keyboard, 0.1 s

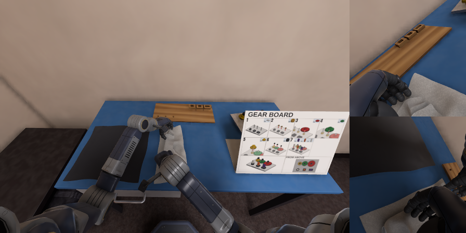R -44 601 248, 14 99 0, -52 7 85, 57, tips 15 11 125, 21 83 125, 4 83 125, -13 83 122, -27 85 109. L -38 601 457, 24 97 -1, -42 10 -90, 57, tips 15 -10 124, 21 -83 125, 4 -83 125, -13 -84 122, -28 -85 109. Base. Head 0 46. Camera 1478, 0 72 70, 100 0 0

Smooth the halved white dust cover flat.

R> a1 r2 x1 L> a2 r1 x1
